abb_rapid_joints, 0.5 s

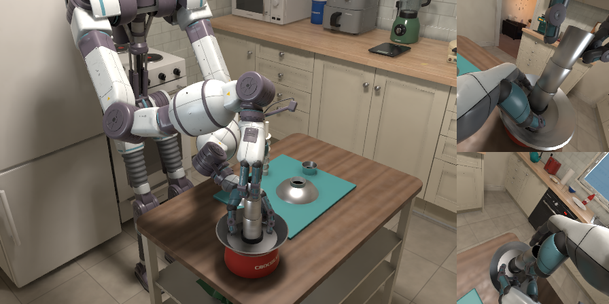R joints 60 14 -32 78 1 -109 74, 836 -192 264, -1 5 -100, 54 -84 -5, 47, tips 20 22 153, 30 88 155, 5 89 154. L joints 44 -2 -53 72 -25 -64 129, 817 -183 103, 60 -48 -64, -63 -78 0, 54, tips 25 -6 153, 23 -108 155, 9 -54 91. Torso joints 562. Base. Camera 1543 -893 929, -66 57 -49, 66 75 -1
T_ROB_R: MoveAbsJ [59.7,13.9,-32.4,77.6,1.0,-108.9,73.6], vmax, fine, tool0;
T_ROB_R: g_MoveTo 46.8;
T_ROB_R: Set_thumb [20.3,21.6,153.2];
T_ROB_R: Set_index [30.4,88.4,155.0];
T_ROB_R: Set_middle [5.1,89.2,154.5];
T_ROB_L: MoveAbsJ [44.1,-1.5,-52.7,71.5,-25.1,-64.0,128.9], vmax, fine, tool0;
T_ROB_L: g_MoveTo 54.3;
T_ROB_L: Set_thumb [24.7,-6.5,153.5];
T_ROB_L: Set_index [23.5,-108.1,154.7];
T_ROB_L: Set_middle [8.6,-54.3,91.4];
Set_torso [561.8];
Set_base [0.0,0.0,0.0];

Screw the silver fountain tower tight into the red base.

T_ROB_R: MoveAbsJ [57.3,25.2,-32.5,84.9,30.2,-83.8,25.6], vmax, fine, tool0;
T_ROB_R: g_MoveTo 46.9;
T_ROB_R: Set_thumb [21.3,24.5,153.1];
T_ROB_R: Set_index [30.4,91.2,155.0];
T_ROB_R: Set_middle [6.0,91.9,154.5];
T_ROB_L: MoveAbsJ [44.3,-1.7,-52.5,70.7,-24.5,-63.8,128.8], vmax, fine, tool0;
T_ROB_L: g_MoveTo 54.6;
T_ROB_L: Set_thumb [21.4,-6.5,153.3];
T_ROB_L: Set_index [21.2,-109.0,154.3];
T_ROB_L: Set_middle [8.6,-54.3,91.5];
Set_torso [560.6];
Set_base [-0.1,0.0,0.0];
